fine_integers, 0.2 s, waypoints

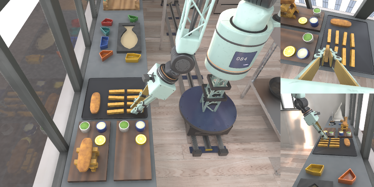R 459 -630 35, 2 -51 -86, -100 -4 0, 15. Camera 1009 -631 793, -64 3 -76, 3 100 1
45918,-63048,3488,19628,-18785,5358,1471

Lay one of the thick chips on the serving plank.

46645,-63276,6135,20419,-18291,5425,1315
